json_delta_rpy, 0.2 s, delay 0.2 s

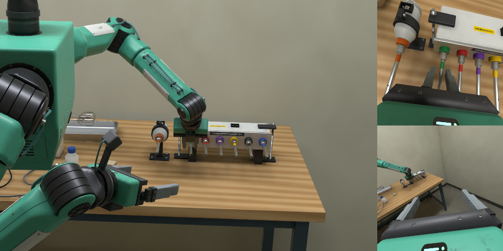R 347 -358 372, 63 74 -24, 76 -65 -1, 110. L 485 517 102, 4 56 -83, 100 -7 1, 27. Base. Camera 349 -1461 883, 6 94 -34, 100 -5 4

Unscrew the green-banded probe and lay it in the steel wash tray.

{"right": {"position": {"x": 1.0, "y": 0.1, "z": -0.3}}, "left": {"position": {"x": 2.4, "y": 13.7, "z": -1.1}, "rotation": {"roll": 0.2, "pitch": 5.5, "yaw": 0.0}}}
